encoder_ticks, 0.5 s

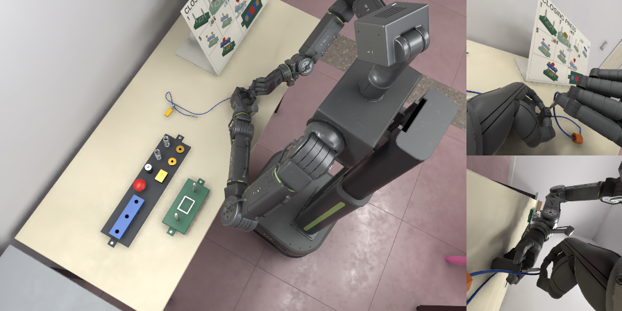R joints 66 50 -120 122 -89 -32 77, 387 -15 81, 81 49 -33, -40 87 30, 0, tips 13 34 91, 16 43 92, 6 38 53, -9 36 47, -18 35 43. L joints 11 39 -56 114 18 -17 91, 389 -25 29, -6 -92 -40, -100 5 5, 7, tips 15 -25 91, 15 -51 92, 5 -38 52, -9 -36 47, -18 -35 43. Torso joints 723. Base. Camera 80 643 1292, 15 -32 -94, -79 -60 8
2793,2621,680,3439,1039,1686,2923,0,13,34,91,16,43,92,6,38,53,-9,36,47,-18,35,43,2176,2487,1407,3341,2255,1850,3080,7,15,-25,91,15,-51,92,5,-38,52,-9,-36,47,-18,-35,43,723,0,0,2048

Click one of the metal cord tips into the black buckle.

2790,2618,682,3442,1048,1686,2912,0,16,42,87,18,35,87,6,38,53,-9,36,47,-18,35,42,2177,2487,1407,3339,2255,1851,3080,0,16,-44,80,18,-33,80,5,-38,52,-9,-36,46,-18,-35,43,723,0,0,2048
